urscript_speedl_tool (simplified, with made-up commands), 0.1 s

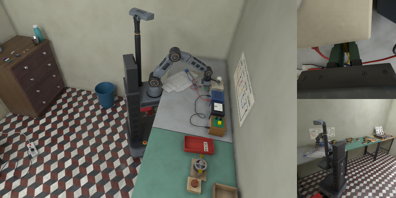R 547 1146 1356, 11 99 -3, -24 0 -97, 13. Base. Camera 1195, 0 69 72, 100 -1 0

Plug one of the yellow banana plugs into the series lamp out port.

speedl(in_tool([0.013, -0.001, 0.002, 0.00, 0.00, 0.00]), a=5)
rq_move(254)
set_base([0.000, 0.000, 0.00])
